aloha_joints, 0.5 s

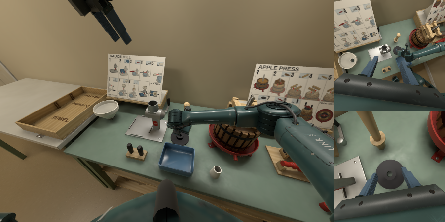R joints 80 18 -104 91 -129 81 107, 531 -81 76, 45 -22 -87, -42 -91 1, 66. L joints 118 37 -73 82 -74 96 8, 502 136 522, 35 -35 -87, -71 -70 -1, 60. Torso joints 364. Base. Head 0 40. Camera 115 0 562, 77 0 -64, 0 -100 0
[2.053, 0.638, -1.268, 1.433, -1.296, 1.670, 0.147, 0.55, 1.403, 0.321, -1.808, 1.591, -2.260, 1.422, 1.861, 0.60, 0.364, 0.000, 0.000, 0.000, -0.001, 0.690]

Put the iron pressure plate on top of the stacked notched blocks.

[2.048, 0.643, -1.269, 1.442, -1.297, 1.664, 0.149, 0.55, 1.382, 0.297, -1.831, 1.557, -2.283, 1.396, 1.882, 0.60, 0.366, 0.000, 0.000, 0.000, -0.004, 0.690]
